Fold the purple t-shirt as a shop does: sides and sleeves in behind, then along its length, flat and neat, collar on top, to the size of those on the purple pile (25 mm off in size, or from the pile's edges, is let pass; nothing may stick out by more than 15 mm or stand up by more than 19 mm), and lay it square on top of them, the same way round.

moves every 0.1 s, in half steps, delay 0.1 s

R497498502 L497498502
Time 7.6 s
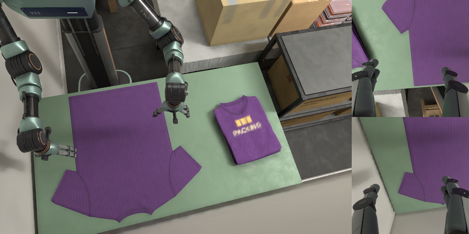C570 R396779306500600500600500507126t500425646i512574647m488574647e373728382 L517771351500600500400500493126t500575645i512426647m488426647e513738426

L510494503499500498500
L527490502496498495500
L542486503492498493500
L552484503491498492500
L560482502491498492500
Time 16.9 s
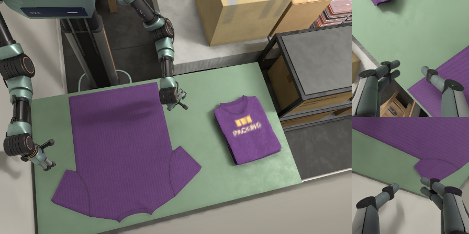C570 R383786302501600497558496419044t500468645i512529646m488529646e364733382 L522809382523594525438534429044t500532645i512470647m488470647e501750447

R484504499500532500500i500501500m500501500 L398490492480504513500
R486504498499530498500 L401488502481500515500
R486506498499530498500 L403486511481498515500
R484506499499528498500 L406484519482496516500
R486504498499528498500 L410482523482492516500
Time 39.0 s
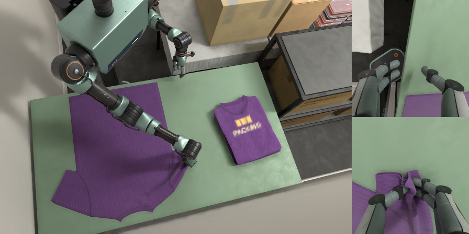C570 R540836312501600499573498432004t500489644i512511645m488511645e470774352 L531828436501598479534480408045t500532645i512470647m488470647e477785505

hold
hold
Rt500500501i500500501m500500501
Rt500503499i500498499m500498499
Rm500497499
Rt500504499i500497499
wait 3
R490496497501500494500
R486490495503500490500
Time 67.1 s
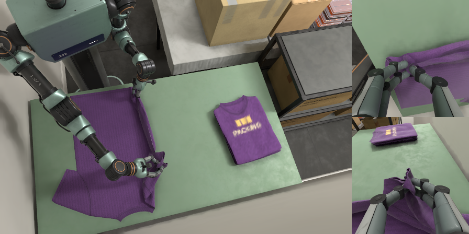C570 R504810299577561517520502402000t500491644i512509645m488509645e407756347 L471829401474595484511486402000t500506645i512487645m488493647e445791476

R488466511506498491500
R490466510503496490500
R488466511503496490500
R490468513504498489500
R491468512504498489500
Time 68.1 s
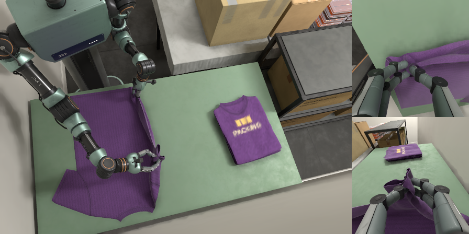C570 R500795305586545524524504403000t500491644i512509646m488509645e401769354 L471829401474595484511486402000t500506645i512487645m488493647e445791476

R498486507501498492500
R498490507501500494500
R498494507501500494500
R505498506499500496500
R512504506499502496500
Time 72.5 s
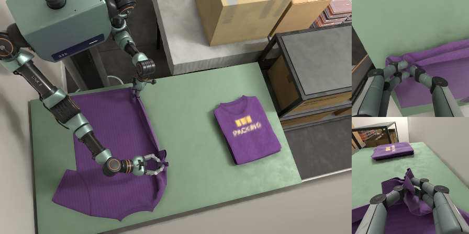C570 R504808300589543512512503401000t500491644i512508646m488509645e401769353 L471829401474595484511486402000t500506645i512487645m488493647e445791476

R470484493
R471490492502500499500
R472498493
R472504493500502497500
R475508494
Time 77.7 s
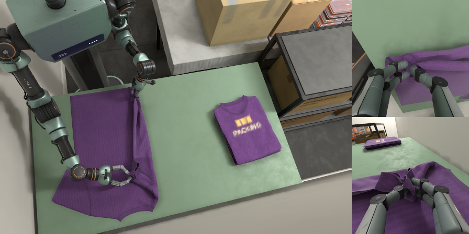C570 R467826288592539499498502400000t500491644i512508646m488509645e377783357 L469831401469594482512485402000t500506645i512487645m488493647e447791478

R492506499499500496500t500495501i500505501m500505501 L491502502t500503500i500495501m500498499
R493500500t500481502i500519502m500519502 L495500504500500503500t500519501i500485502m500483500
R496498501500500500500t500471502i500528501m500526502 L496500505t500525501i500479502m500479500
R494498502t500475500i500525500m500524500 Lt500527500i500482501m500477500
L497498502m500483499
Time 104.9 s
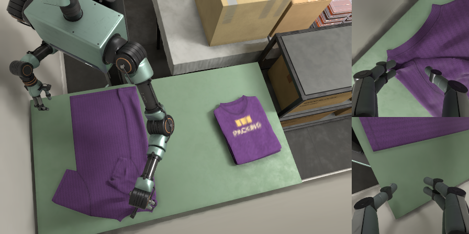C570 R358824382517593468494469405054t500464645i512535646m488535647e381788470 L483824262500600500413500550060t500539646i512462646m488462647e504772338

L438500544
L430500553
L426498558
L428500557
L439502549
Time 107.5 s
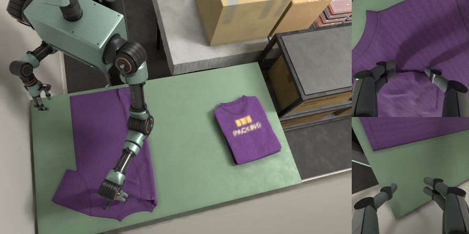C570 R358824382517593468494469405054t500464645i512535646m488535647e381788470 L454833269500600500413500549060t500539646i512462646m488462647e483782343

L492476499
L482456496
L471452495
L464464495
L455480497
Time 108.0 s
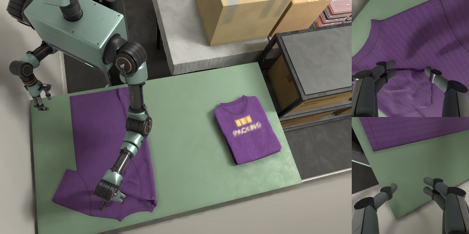C570 R358824382517593468494469405054t500464645i512535646m488535647e381788470 L451826268500600500413500550060t500539646i512462646m488462647e480781341

L448492497500498500500
L440498498498498501500
L432498496498496501500
L425498497498496501500
L416498496497494502500
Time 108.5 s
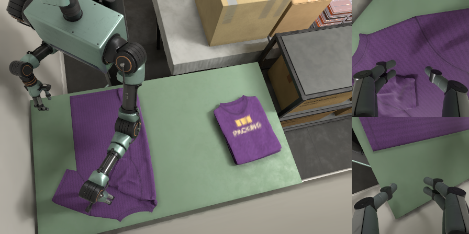C570 R358824382517593468494469405054t500464645i512535646m488535647e381788470 L435824267500600500412500548060t500539646i512462646m488462647e464779339

L411498495497492502500
L408498495497492502500
L405500494497492502500
L406500496496492501500
L410500498494492502500
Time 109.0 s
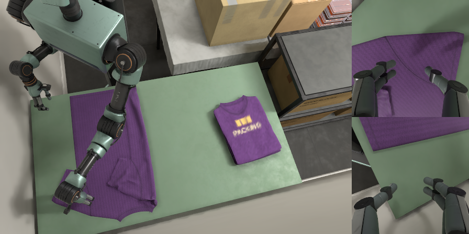C570 R358824382517593468494469405054t500464645i512535646m488535647e381788470 L413825265498600498409499542060t500539646i512462646m488462647e450773337

L415500497495492504500
L422500496495492504500
L435500497497494502500
L460500500
hold
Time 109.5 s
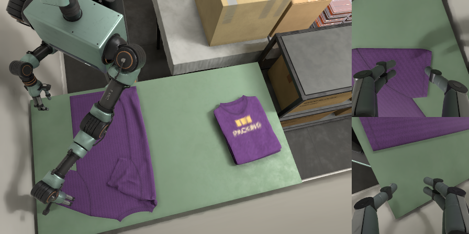C570 R358824382517593468494469405054t500464645i512535646m488535647e381788470 L390825264497600494407499536060t500539646i512462646m488462647e435760333

hold
hold
hold
L501498502
L503498500
hold
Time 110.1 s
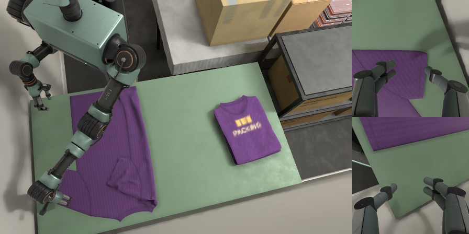C570 R358824382517593468494469405054t500464645i512535646m488535647e381788470 L389826264497600494407499536060t500539646i512462646m488462647e435761334

hold
L501498502
hold
Lm500501500
L501506502497500500500t500496500i500503500m500503500
L502516503t500497500i500502500
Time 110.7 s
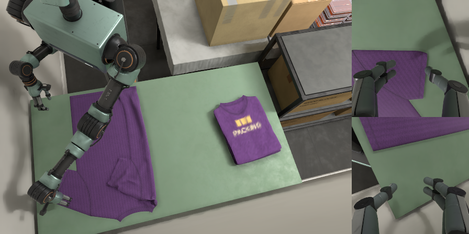C570 R358824382517593468494469405054t500464645i512535646m488535647e381788470 L389826264497600494407499536059t500539646i512462646m488463647e435761334

L502522506496500498500t500496500i500503500
L501520504496500498500t500499500i500501500m500501500
L501520504496502498500
L500520503496502498500t500501500
L500516503497500500500
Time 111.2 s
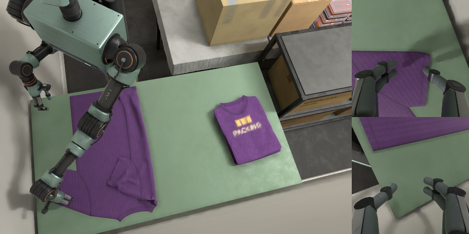C570 R358824382517593468494469405054t500464645i512535646m488535647e381788470 L390832264498600491407502536054t500536646i512464647m488464647e435762335

L501510502
L504508502
L502508503
L501508502
L501506502t500499500
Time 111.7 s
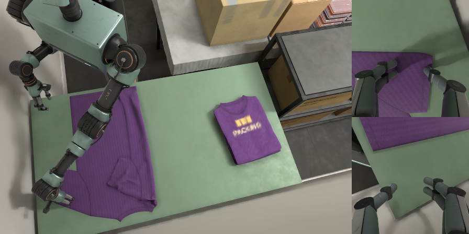C570 R358824382517593468494469405054t500464645i512535646m488535647e381788470 L389835264498599490407502536055t500536646i512464647m488464647e435762335

L504506502t500496499i500503499m500503499
L506506501t500492498i500505499m500506499
Lt500493499
L507504502t500494499i500505500m500505500
L507504502t500496500i500504500m500505500
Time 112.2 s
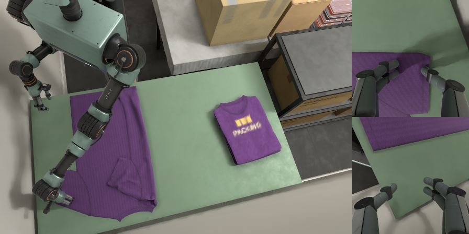C570 R358824382517593468494469405054t500464645i512535646m488535647e381788470 L390835264498599490407502536043t500530644i512469646m488469646e435761334

L508504501t500496500i500504500m500505500
Lt500496500i500504500m500505500
L507504502t500496500i500504500m500505500
L507504502t500496500i500504500m500505500
L508504501m500505500
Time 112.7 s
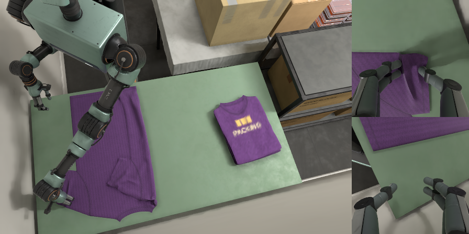C570 R358824382517593468494469405054t500464645i512535646m488535647e381788470 L391835263498599490407502536033t500524644i512475646m488474645e436761334

Lt500497500i500503500
L507504502t500497500i500503500m500504500
L507504502t500497500i500503500m500504500
L507504502t500497500i500503500m500504500
Lt500497500i500503500m500504500
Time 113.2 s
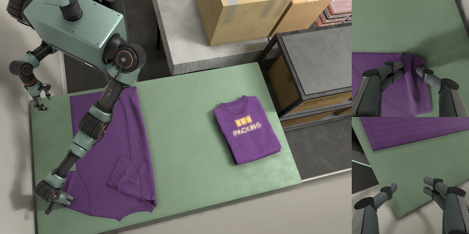C570 R358824382517593468494469405054t500464645i512535646m488535647e381788470 L392836263498599490407502536025t500520644i512478646m488478645e436762334

L504504502t500497500i500503500
Li500503500m500503501
Lt500498500i500503500m500503501
Lt500498499m500503500
Lt500498500i500502500m500503500
Lt500499500m500502500
Lt500501501i500499500m500500501
hold
L502504503t500499500i500501500m500501500
L504504502t500497500i500503500m500503500
L507504502
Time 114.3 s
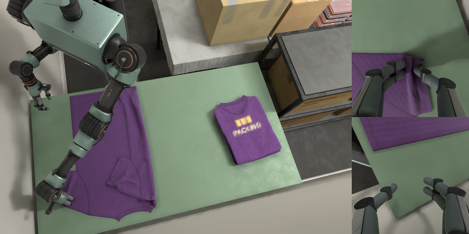C570 R358824382517593468494469405054t500464645i512535646m488535647e381788470 L392836263498599490407502536016t500516644i512483646m488483645e436762334

L508504501
L508504501t500498499i500503499m500503500
Lt500498499
L508504501m500502500
Lt500498500
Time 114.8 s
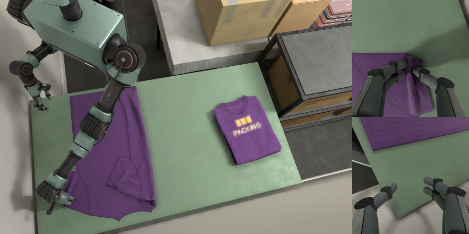C570 R358824382517593468494469405054t500464645i512535646m488535647e381788470 L393836263498599490407502536009t500513643i512486645m488487644e437763334

L508502501
Lm500500501
L506504501i500502500
Lt500498500
Lm500500501
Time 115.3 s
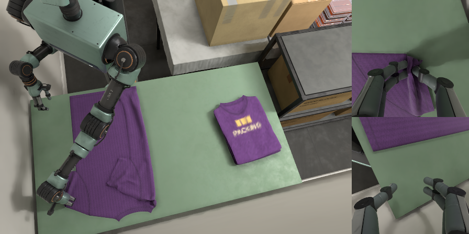C570 R358824382517593468494469405054t500464645i512535646m488535647e381788470 L394836262498599490407502536007t500512644i512487645m488489644e438763334

L504504502i500502500
Lt500497499m500501500
hold
Li500503499
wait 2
L505496504498500501500
L507490502498500504500
L510484503499500508500
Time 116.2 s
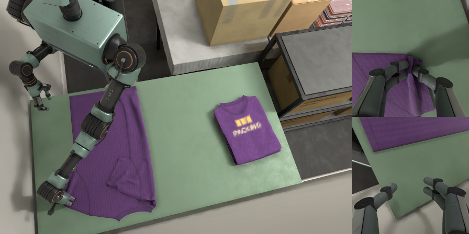C570 R358824382517593468494469405054t500464645i512535646m488535647e381788470 L395835262497599489407501536005t500511644i512489645m488489645e439765335

L511480502497500510500
L515480504498500511500
L518478504497500512500m500501500
L522478506496500515500
L523480507496500518500
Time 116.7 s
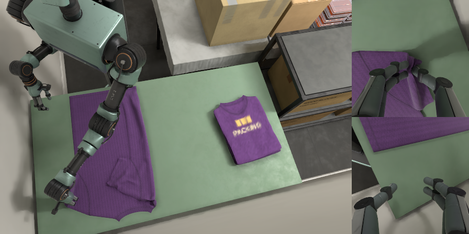C570 R358824382517593468494469405054t500464645i512535646m488535647e381788470 L398830263488598487407493536004t500510643i512489645m488489645e443771339

L528480507496500518500m500502500
L528480507496500518500
L528482507496500518500t500498500
L526484508496500518500
L523484507496500515500i500502500
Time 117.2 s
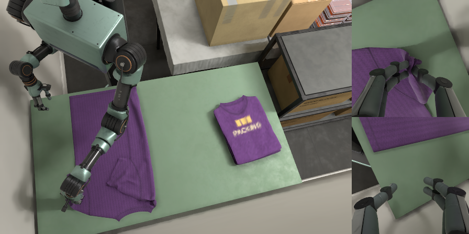C570 R358824382517593468494469405054t500464645i512535646m488535647e381788470 L404826264472595484409479536003t500510644i512489645m488490645e454780344

L523484507498500514500t500497499m500502500
L522484506497500512500i500503500
L519488505497500512500
L518490504497500512500t500497499m500503499
L514490505499500508500i500503499
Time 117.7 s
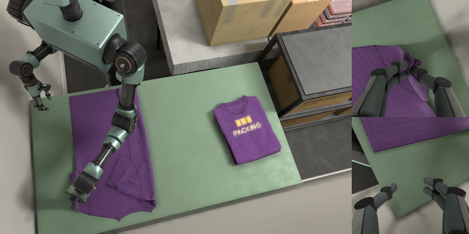C570 R358824382517593468494469405054t500464645i512535646m488535647e381788470 L409822265461590481412469537002t500509644i512490646m488490646e465784347

L509494506499500506500
hold
hold
hold
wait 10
L496498501 B500501501
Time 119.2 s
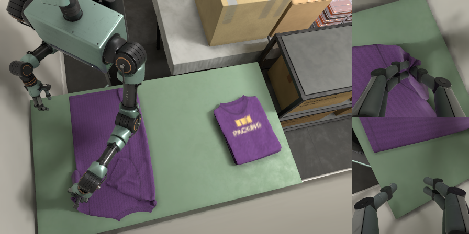C570 R358824382517593468494469405054t500464645i512535646m488535647e381788470 L411821266457588480413467537001t500509644i512490646m488491646e469785348

L488498501500502500500 B499503502
L480498503 B498505504
L475498504500502500500 B497507506
L468498504500502500500 B496508507
L461498505500504500500 B495510509
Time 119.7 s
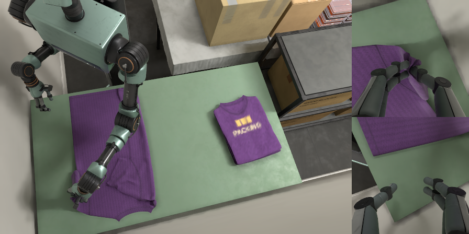C570 R361824381518593469496469405054t500464645i512535646m488535647e383788470 L410821265458588481413467537001t500509644i512490646m488491646e468784348

L454496505499504498500 B494511510
L449496506499504498500 B494513511
L448498507500504500500 B494513511
L445498507498506501500 B494514512
L439498506498506501500 B493515513
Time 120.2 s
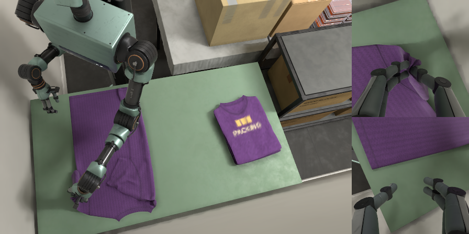C570 R370824378519593469499469405054t500464645i512535646m488535647e388788468 L410821266458589481413467537001t500509644i512490646m488491646e467782348

L439496506500504500500 B493515513
L440498508500504500500 B493515514
L442498506500506500500 B493514513
L442498506 B493514512
L444496505500504500500 B494514512
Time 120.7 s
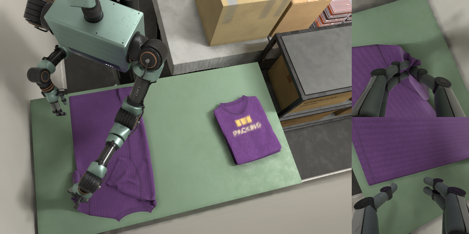C570 R381824375520593470504469405054t500464645i512535646m488535647e395788466 L411822265458589481413467538001t500509644i512490646m488491646e469777349

L449496506498504501500 B494513512
L456498505498504501500 B495512510
L459498506500504500500 B495510509
L465496504500504500500 B496509508
L472498503 B497507506
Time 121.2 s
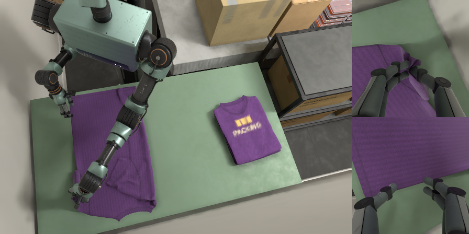C570 R390824373521593471507469405054t500464645i512535646m488535647e401788464 L412822265458589481413467537001t500509644i512490646m488491646e471772348

L480498503 B498505504
L488498501 B499503503
L494496502
hold
hold
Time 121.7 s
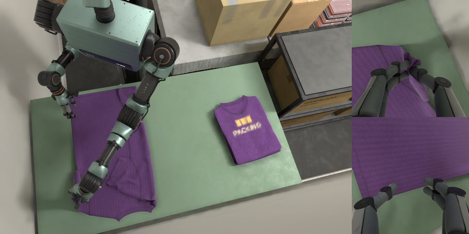C570 R393824372522593471509469405054t500464645i512535646m488535647e403788463 L412821265458589480413467537001t500509644i512490646m488491646e472770348

L501498502
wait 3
L501498502
hold
hold
R499498506503494500500
R497498510506488501500
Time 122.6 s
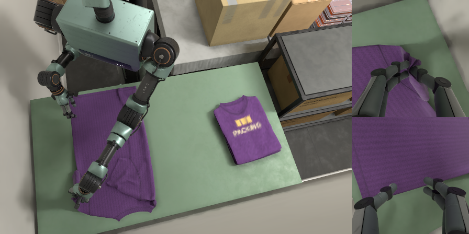C570 R393824373522593472510469405054t500464645i512535646m488535647e402788463 L412821265458588480413467537001t500509644i512490646m488491646e472770348

R494500515507484502500
R494502515508482501500
R495502516508482501500
R493502518510482503500
R493502518508484504500
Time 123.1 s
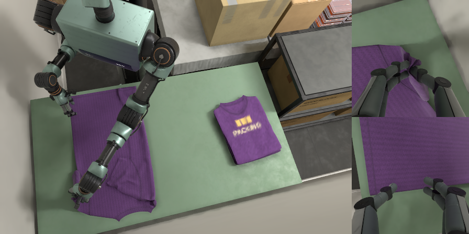C570 R391825377524596483525477406054t500464645i512535646m488535647e395789462 L411822265458589480413467537001t500509644i512490646m488491646e472770348

R493504518508486504500
R495506519509488506500
R495508519509488506500
R495508519509490506500
R493508518509494506500
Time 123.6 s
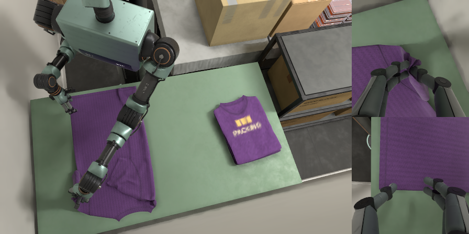C570 R389827382521597493537486408054t500464645i512535646m488535647e395790460 L412822265458588480413467537001t500509644i512490646m488491646e472770348

R495510516508496507500
R495510516506498508500
R496512518506502508500
R495516516504506509500
R496518515503510510500
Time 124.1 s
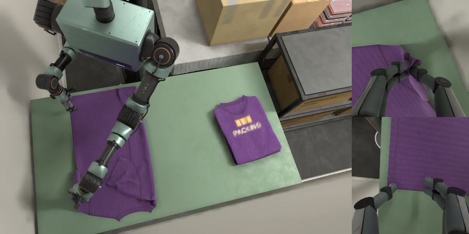C570 R387830386515599499537493407054t500464645i512535646m488535647e400789461 L412822265458588480413467537001t500509644i512490646m488491646e472770348

R497518512502510509500
R499518508502506506500
R501516504
R501514502
R500512500
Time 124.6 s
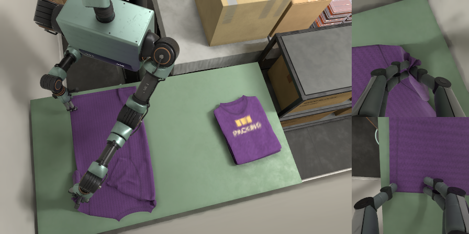C570 R386835387511599500533496406054t500464645i512535646m488535647e405788462 L412822265458588480413467537001t500509644i512490646m488491646e472770348

R501508502
hold
hold
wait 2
R500506500t500502500i500499500m500499500
R502504499t500505500i500496500m500496500
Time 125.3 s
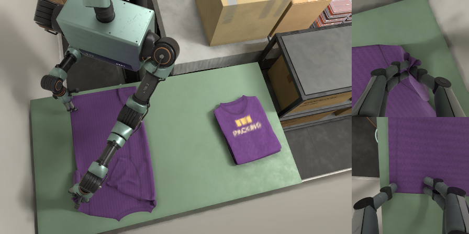C570 R386835387510599500533497406054t500463645i512535646m488535646e405788462 L412821265458588480413467537001t500509644i512490646m488491646e472770348

R502504499t500507499i500495499m500495499
R503504498t500507499i500495499m500495499
R503504498t500506499i500495499m500495499
R503504498t500505500i500496500m500495500
R503504498t500504500i500496500
